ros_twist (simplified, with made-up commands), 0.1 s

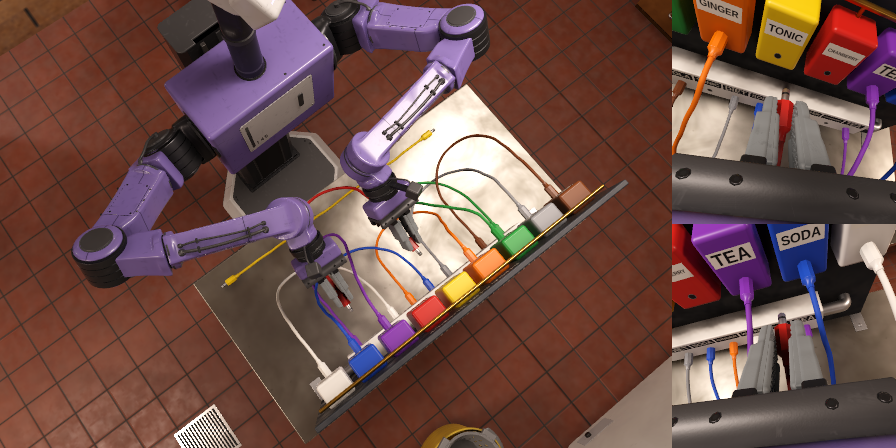R 540 -158 292, 82 -6 -57, -10 -99 -4, 15. L 544 23 315, 82 -6 -58, 2 -99 13, 15. Base. Camera 593 -210 1345, -17 13 -98, 64 77 -1

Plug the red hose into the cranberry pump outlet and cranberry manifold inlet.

right_twist: {linear: {x: 0.067, y: -0.001, z: -0.233}, angular: {x: 0.00, y: 0.00, z: 0.00}}
right_gripper: {position: 0.000}
left_twist: {linear: {x: 0.096, y: -0.118, z: -0.078}, angular: {x: 0.00, y: 0.00, z: 0.00}}
left_gripper: {position: 0.000}
cmd_vel: {linear: {x: 0.000, y: 0.000}, angular: {z: 0.00}}
